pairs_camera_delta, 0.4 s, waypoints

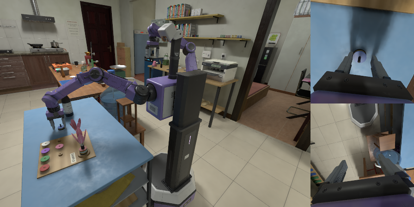R -25 -414 1225, -4 90 42, -79 23 -56, 94. L -667 157 970, -4 90 43, -88 17 -45, 53. Base. Camera 604, 4 -90 -42

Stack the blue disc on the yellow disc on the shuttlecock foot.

R: position x=+0 y=+0 z=+0 | L: position x=+1 y=-16 z=-8 rotation rx=+0.0 ry=+0.0 rz=+0.1 | base forward=+0 left=+0 turn_left=+0.0
